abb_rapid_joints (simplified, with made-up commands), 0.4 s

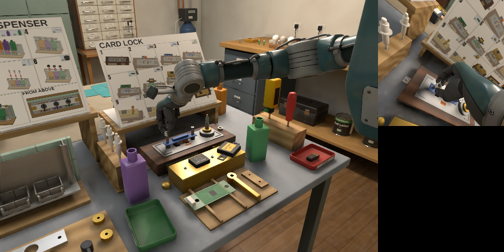R joints 70 2 -88 74 34 -73 75, 600 165 910, 0 1 -100, 100 7 0, 10, tips 15 34 124, 24 59 125, 6 60 125, -10 43 56, -22 42 51. Torso joints 754. Camera -84 472 1288, 78 -44 -44, -50 -87 -1
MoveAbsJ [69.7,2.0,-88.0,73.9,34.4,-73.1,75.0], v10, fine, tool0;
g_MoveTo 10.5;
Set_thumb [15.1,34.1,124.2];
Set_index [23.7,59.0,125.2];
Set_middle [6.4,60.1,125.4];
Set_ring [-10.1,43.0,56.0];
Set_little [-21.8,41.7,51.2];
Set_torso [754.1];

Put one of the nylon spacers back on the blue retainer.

MoveAbsJ [69.5,1.8,-88.1,73.5,34.3,-72.8,74.9], v10, fine, tool0;
g_MoveTo 0.0;
Set_thumb [16.7,43.9,121.2];
Set_index [22.8,54.9,124.3];
Set_middle [6.2,55.3,123.4];
Set_ring [-10.3,43.3,55.7];
Set_little [-21.5,41.7,51.2];
